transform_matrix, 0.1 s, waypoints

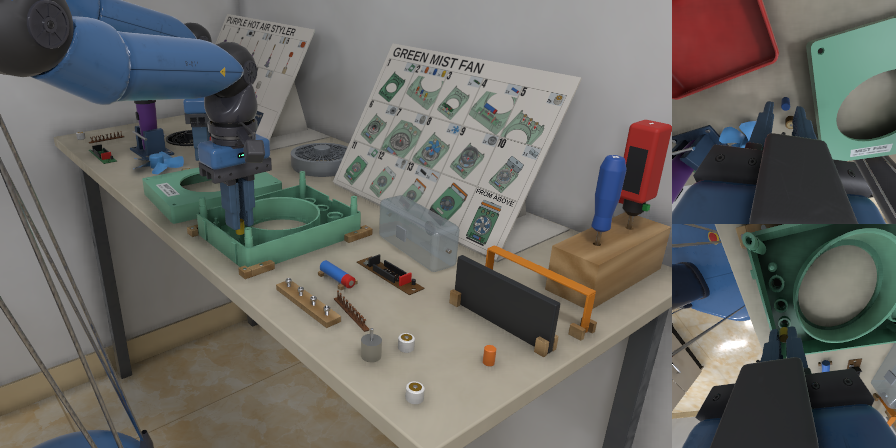R 359 -97 66, 0 0 -100, 100 -2 0, 12. L 493 284 47, 0 0 -100, -52 -86 0, 30. Base. Camera -55 -854 451, 57 71 -42, 78 -62 0
right matrix: 0.016 1.000 -0.004 0.359 1.000 -0.016 -0.002 -0.097 -0.002 -0.004 -1.000 0.066; gripper: 0.012
left matrix: 0.857 -0.516 -0.003 0.493 -0.516 -0.857 -0.001 0.284 -0.002 0.003 -1.000 0.047; gripper: 0.030
base: 0.000 0.000 0.000

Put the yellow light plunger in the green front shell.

right matrix: 0.018 1.000 -0.003 0.359 1.000 -0.018 -0.002 -0.097 -0.002 -0.003 -1.000 0.063; gripper: 0.007
left matrix: 0.860 -0.510 -0.001 0.493 -0.510 -0.860 0.004 0.283 -0.003 -0.003 -1.000 0.047
